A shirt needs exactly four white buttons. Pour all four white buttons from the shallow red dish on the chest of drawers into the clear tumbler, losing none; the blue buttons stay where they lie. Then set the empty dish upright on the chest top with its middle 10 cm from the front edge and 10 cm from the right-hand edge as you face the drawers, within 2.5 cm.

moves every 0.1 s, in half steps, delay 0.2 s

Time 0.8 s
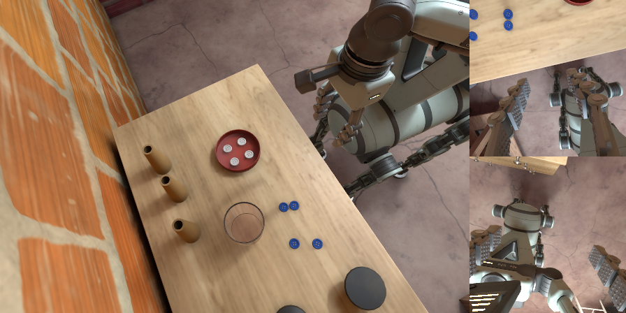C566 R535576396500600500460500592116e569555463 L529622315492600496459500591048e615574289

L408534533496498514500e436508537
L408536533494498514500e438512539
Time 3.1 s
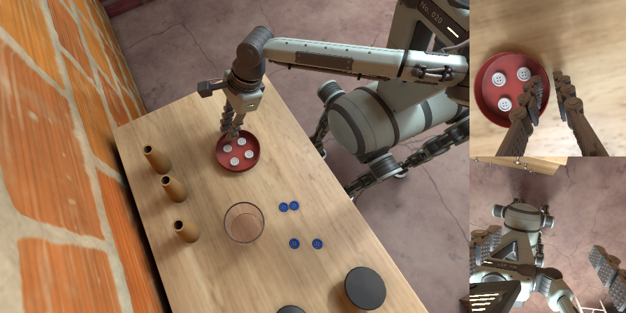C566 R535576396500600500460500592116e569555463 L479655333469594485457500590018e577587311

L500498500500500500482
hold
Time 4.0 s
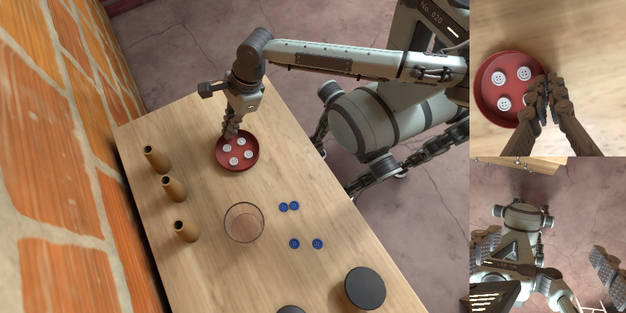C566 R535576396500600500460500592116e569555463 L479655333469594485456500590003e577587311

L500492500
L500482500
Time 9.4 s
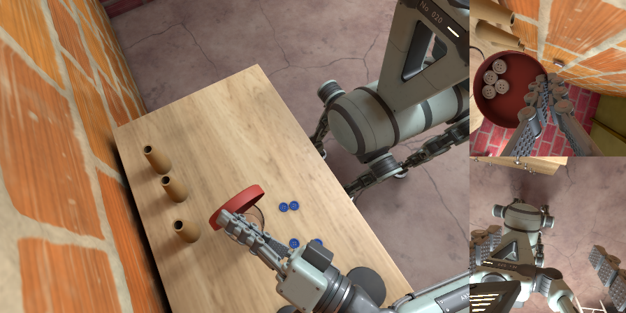C566 R535576396500600500460500592116e569555463 L486614269420504560466415461002e612627263

L512510484518500513500
L509506487515500510500
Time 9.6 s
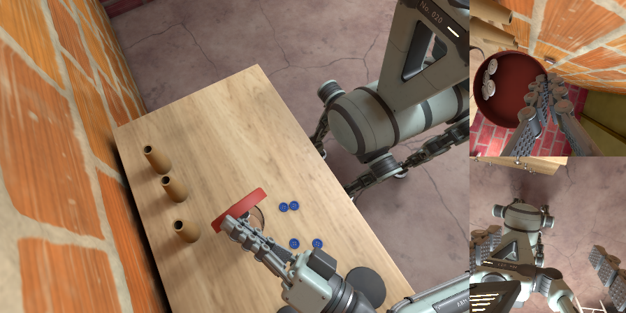C566 R535576396500600500460500592116e569555463 L487615267420494560471416453002e614631262

L506504492509500508500
hold
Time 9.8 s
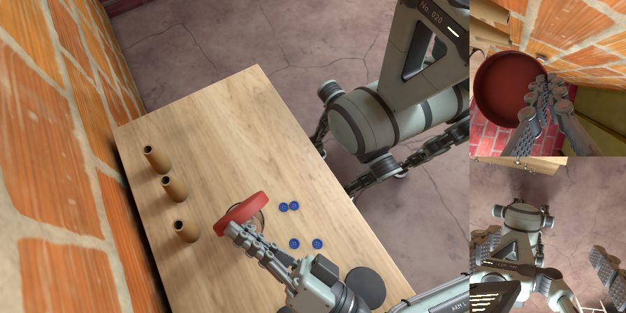C566 R535576396500600500460500592116e569555463 L488616265421485559476418448002e615635262

hold
hold
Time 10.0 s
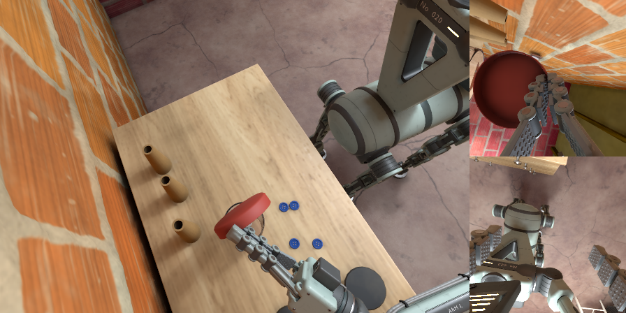C566 R535576396500600500460500592116e569555463 L489616264421481559478420445002e615638262

hold
L497494505497500497500
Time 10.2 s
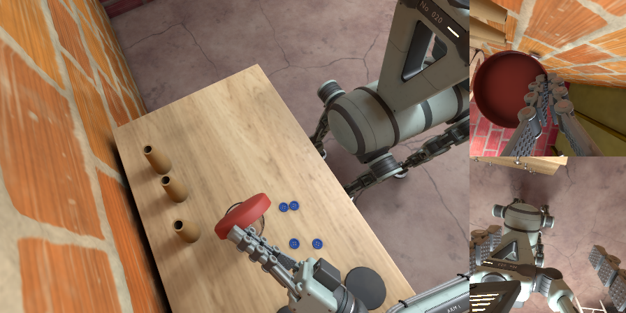C566 R535576396500600500460500592116e569555463 L489617264421480559479420444002e615638262

L497488511491502492500
L496480522484502488500
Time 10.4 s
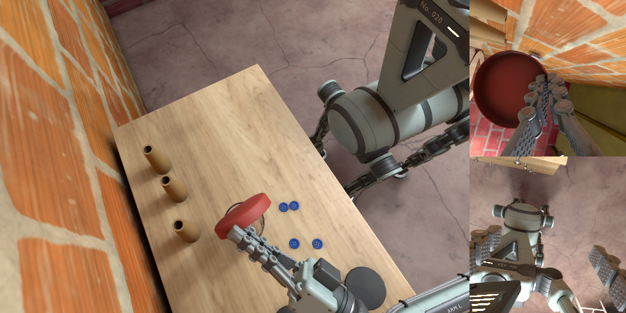C566 R535576396500600500460500592116e569555463 L489617264421480559479420444002e615638262

L492474531476502482500
L491472542471502479500
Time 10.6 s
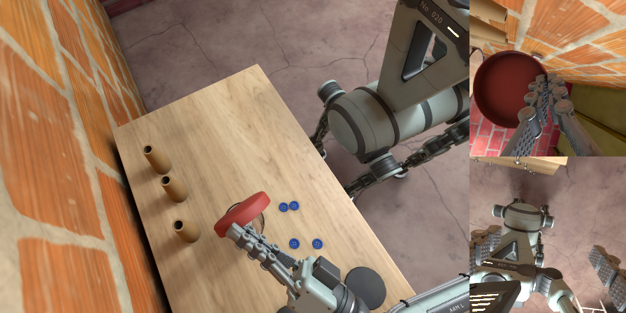C566 R535576396500600500460500592116e569555463 L489615265421484560476419447002e615636262

L489474549471502479500
L489476555469504480500e486432517
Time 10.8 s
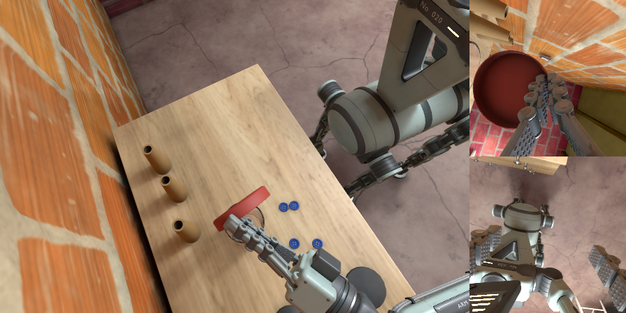C566 R535576396500600500460500592116e569555463 L488614268421491561472417452002e614630262

L489480557469506480500
L491482561469506480500
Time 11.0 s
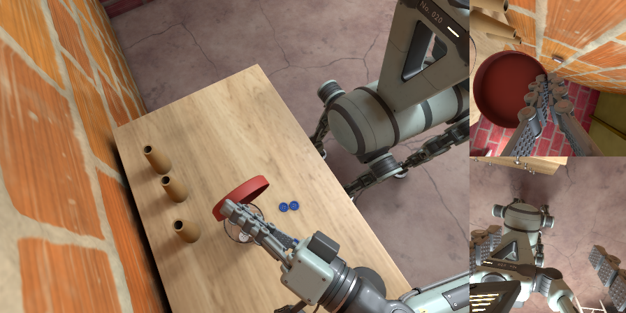C566 R535576396500600500460500592116e569555463 L487610274422508562463414465002e613624263

L490486565469506480500
L490492567469508480500
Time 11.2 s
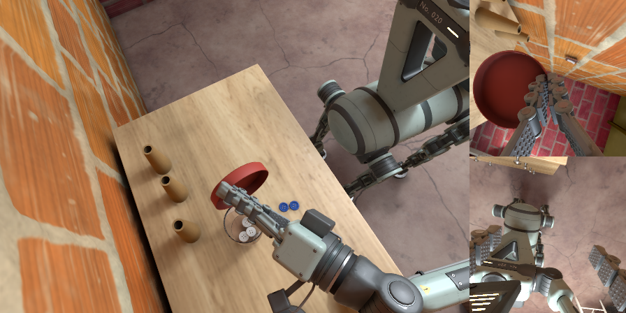C566 R535576396500600500460500592116e569556462 L486607281424522562456414476002e611616266

L489496570469508480500
L488498574470506482500e469440542
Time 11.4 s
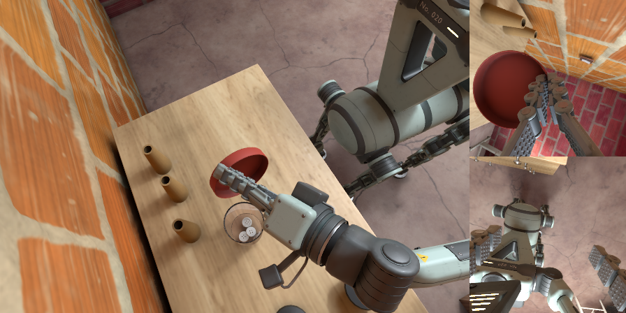C566 R535576396500600500460500592116e569556462 L485606286427532561450415485002e608610269

L491502577468506482500
L493508577468508482500
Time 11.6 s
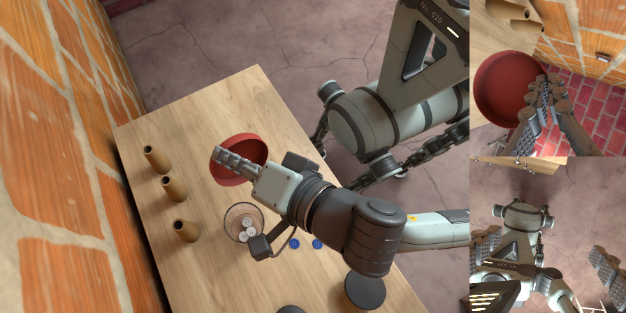C566 R535576396500600500460500592116e569556462 L484606294432544558443418497002e604603273

L491512577468508482500
L491516576468508484500
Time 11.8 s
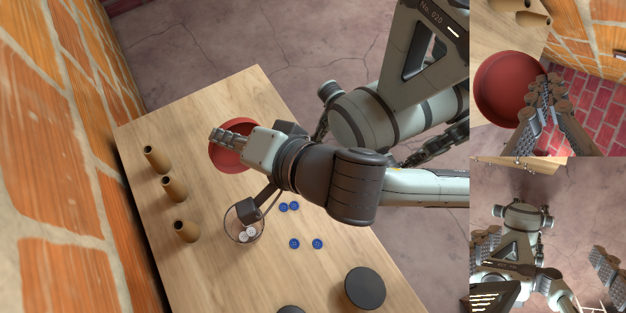C566 R535576396500600500460500592116e569555463 L482606304438559552436424511002e601597278

L491520577468508484500
L493524577466508485500e462460569
